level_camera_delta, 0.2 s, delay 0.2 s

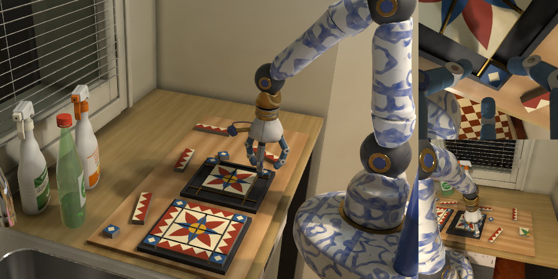R 167 670 1168, 2 100 4, 31 -5 95, 48, tips 0 -27 147, 28 16 146, -32 19 146. Base. Camera 725, 2 45 89, 100 -4 0

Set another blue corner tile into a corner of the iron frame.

R447490559497465501492t500499500i497498500m507496500 B500500500
